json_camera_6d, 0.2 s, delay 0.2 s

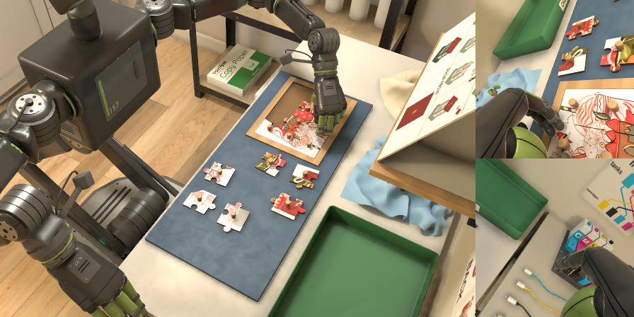R -209 231 823, -1 63 77, 86 39 -32, 96, tips 15 -12 123, 21 106 124, 4 106 125, -13 107 122, -28 104 102. L 220 -89 1330, -1 64 77, -18 -75 63, 26, tips 15 -26 125, 24 -67 125, 7 -68 126, -10 -40 66, -21 -39 59. Base. Camera 1010, 0 -64 -77
{"right": {"position": [-0.209, 0.231, 0.823], "rotation": [0.505, -0.666, 0.550, 0.863, 0.394, -0.316], "gripper": 0.096, "thumb": [0.015, -0.012, 0.123], "index": [0.021, 0.106, 0.124], "middle": [0.004, 0.106, 0.125], "ring": [-0.013, 0.107, 0.122], "little": [-0.028, 0.104, 0.102]}, "left": {"position": [0.220, -0.089, 1.330], "rotation": [-0.983, 0.135, -0.124, -0.183, -0.754, 0.631], "gripper": 0.026, "thumb": [0.015, -0.026, 0.125], "index": [0.024, -0.067, 0.125], "middle": [0.007, -0.068, 0.126], "ring": [-0.010, -0.040, 0.066], "little": [-0.021, -0.039, 0.059]}, "base": [0.000, 0.000, 0.000]}

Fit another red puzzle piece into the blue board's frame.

{"right": {"position": [-0.209, 0.231, 0.823], "rotation": [0.505, -0.666, 0.550, 0.863, 0.394, -0.316], "gripper": 0.096, "thumb": [0.015, -0.012, 0.123], "index": [0.021, 0.106, 0.124], "middle": [0.004, 0.106, 0.125], "ring": [-0.013, 0.107, 0.122], "little": [-0.028, 0.104, 0.102]}, "left": {"position": [0.202, -0.087, 1.298], "rotation": [-0.999, 0.033, -0.041, -0.052, -0.766, 0.641], "gripper": 0.026, "thumb": [0.015, -0.026, 0.125], "index": [0.024, -0.067, 0.125], "middle": [0.007, -0.067, 0.126], "ring": [-0.010, -0.040, 0.065], "little": [-0.022, -0.040, 0.059]}, "base": [0.000, 0.000, 0.000]}
